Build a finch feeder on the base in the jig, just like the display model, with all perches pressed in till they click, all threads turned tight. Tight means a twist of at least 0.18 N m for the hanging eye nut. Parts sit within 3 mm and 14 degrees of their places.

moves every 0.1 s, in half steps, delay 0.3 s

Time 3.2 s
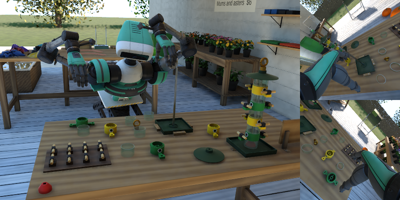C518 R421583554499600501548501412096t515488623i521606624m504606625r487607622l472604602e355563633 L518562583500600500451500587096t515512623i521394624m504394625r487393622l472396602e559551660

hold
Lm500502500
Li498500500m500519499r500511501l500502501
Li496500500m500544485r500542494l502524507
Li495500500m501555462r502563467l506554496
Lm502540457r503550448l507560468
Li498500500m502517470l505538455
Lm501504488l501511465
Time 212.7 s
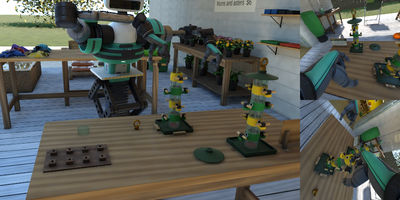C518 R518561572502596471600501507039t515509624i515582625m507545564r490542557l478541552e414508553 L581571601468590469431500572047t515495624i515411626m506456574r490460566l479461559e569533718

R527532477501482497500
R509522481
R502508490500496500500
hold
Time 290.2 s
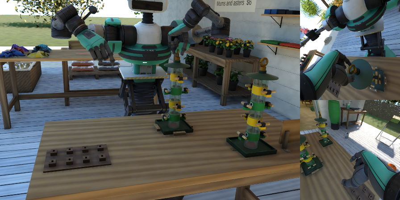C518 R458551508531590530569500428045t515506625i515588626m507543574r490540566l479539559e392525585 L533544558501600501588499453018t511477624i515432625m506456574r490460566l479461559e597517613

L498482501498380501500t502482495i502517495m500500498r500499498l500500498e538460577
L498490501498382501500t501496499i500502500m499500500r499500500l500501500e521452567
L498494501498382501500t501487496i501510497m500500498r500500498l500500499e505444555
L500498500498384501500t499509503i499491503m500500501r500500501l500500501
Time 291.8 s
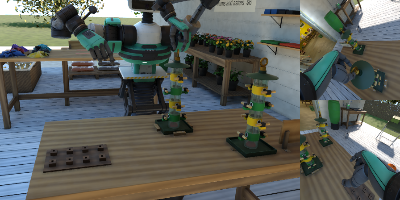C518 R458551508531590530569500428045t515506625i515588626m507543574r490540566l479539559e392525585 L534540558499600499408500540012t515472625i515435625m506456574r490460566l479461559e575481624

hold
hold
L500500500
hold
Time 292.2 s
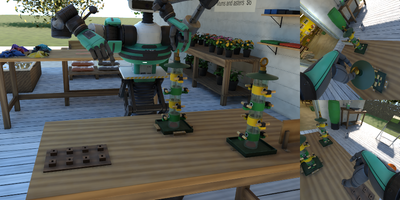C518 R458551508531590530569500428045t515506625i515588626m507543574r490540566l479539559e392525585 L534540559500600499408500539012t515472625i515435625m506456574r490460566l479461559e575481624

L501510502
L501522502
L500526500
L500522500502498499500t500497500i500501500e496502495
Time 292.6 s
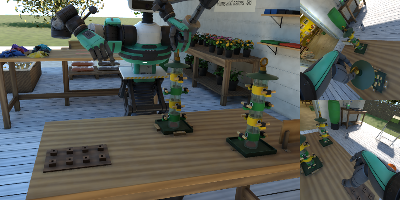C518 R458551508531590530569500428045t515506625i515588626m507543574r490540566l479539559e392525585 L534541559500600499408500539012t515472625i515435625m506456574r490460566l479461559e575481624

L500514500t500494500i500504500e495500498
L500506500e497500499
Lt500495500i500504500
Lt500497499i500503499
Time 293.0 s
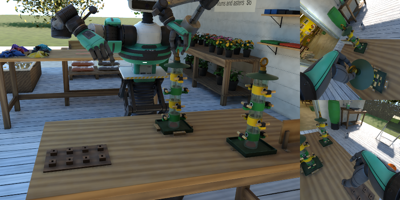C518 R458551508531590530569500428045t515506625i515588626m507543574r490540566l479539559e392525585 L534546558500600500408500538008t515470625i515436625m506456574r490460566l479461559e574482623

Lt502482494i503517494m500500498r500500498l500500499
Lt500499500i500502500m500500501r500500501l500500501
Lt501490496i502509497m500500499r500500499l500500499
L501498502500502500500t499506502i499494503m500500501r500500501l500500501
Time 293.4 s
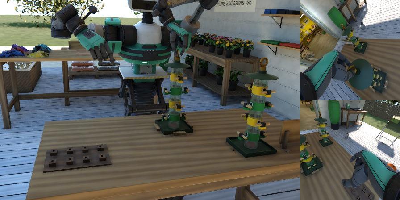C518 R458551508531590530569500428045t515506625i515588626m507543574r490540566l479539559e392525585 L534546558500600500408500538000t516461623i516444624m506456574r490460565l479461559e574482623

L500498500500518500500i499496502
L500498500501538502500
L500500500501550502500
L501500502500554500500i500499500e544508524
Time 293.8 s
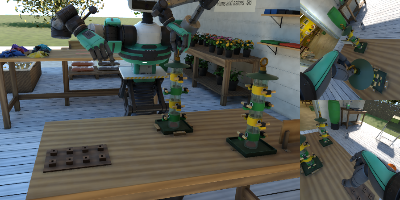C518 R458551508531590530569500428045t515506625i515588626m507543574r490540566l479539559e392525585 L534546558500600500410500543000t515463624i516443625m506456574r490460566l478461560e575482623

L500500500500554500500
L500498500500554500500
L500498500498554501500
L500500500498554501500t497499499e547520523
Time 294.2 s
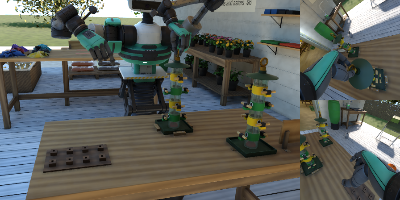C518 R458551508531590530569500428045t515506625i515588626m507543574r490540566l479539559e392525585 L534546558500600501431500573002t516465625i516441626m506456574r490460566l478461560e584484627

L499500498500554500500i500502499
L497500499500554500500t494498499
L497500499501554502500t493498499i500503499
L498498501501552502500e539530520
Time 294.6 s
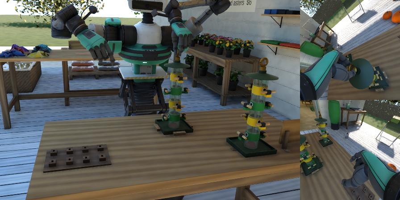C518 R458551508531590530569500428045t515506625i515588626m507543574r490540566l479539559e392525585 L534546558501600500463500593003t519466625i515440626m506456574r490460566l478461560e594488632

L500498500500542500500t492498499i501504499
L498498501498530501500t491498499
L497498499498522501500t490498499i501505499
L498498501500520500500t489498499
